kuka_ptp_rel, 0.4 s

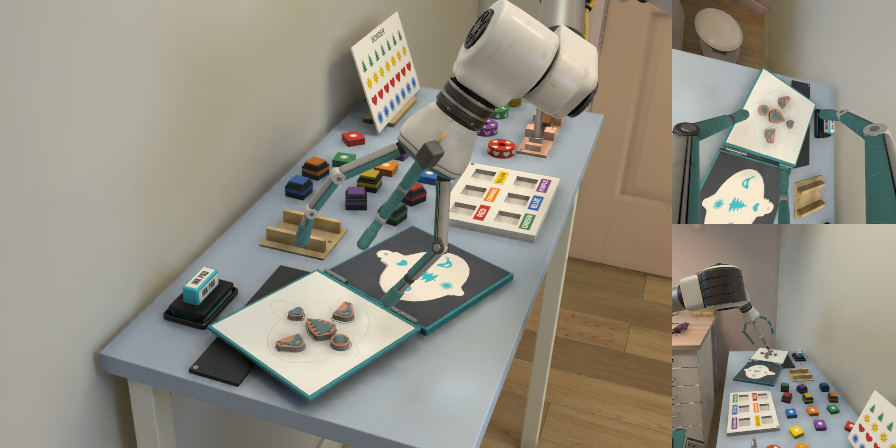R joints 118 38 -106 136 66 -67 134, 567 9 113, 49 24 -84, 79 -53 30, 120, tips 0 -66 200, 58 33 200, -58 33 199. Torso joints 251. Base. Camera 334 824 648, 26 -83 -50, -95 -30 0

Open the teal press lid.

PTP_REL {A1 -1.13, A2 2.07, A3 -0.43, A4 2.07, A5 -4.13, A6 0.66, A7 2.99}
GRIP(120.4)
